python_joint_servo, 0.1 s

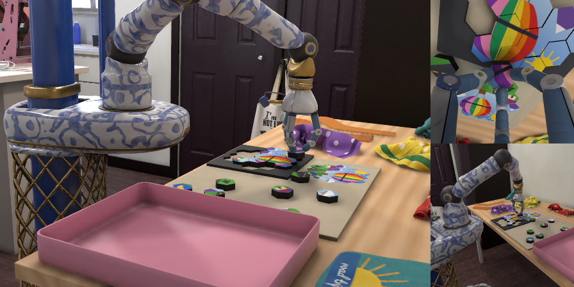R joints -132 -59 -118 98 -59 61 -34, 546 -61 67, 2 1 -100, 38 93 1, 27, tips 0 -22 146, 18 10 146, -19 10 145. Torso joints 535. Base. Camera 565 -1330 382, -18 95 -24, 98 19 3
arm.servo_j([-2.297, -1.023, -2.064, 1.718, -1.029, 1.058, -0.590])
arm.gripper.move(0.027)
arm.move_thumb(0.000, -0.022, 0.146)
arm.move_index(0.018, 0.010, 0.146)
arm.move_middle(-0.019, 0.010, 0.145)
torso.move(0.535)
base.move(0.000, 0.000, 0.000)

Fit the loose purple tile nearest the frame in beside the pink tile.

arm.servo_j([-2.241, -0.952, -2.103, 1.808, -0.982, 0.994, -0.277])
arm.gripper.move(0.012)
arm.move_thumb(0.000, -0.004, 0.137)
arm.move_index(-0.006, -0.003, 0.131)
arm.move_middle(0.004, -0.003, 0.131)
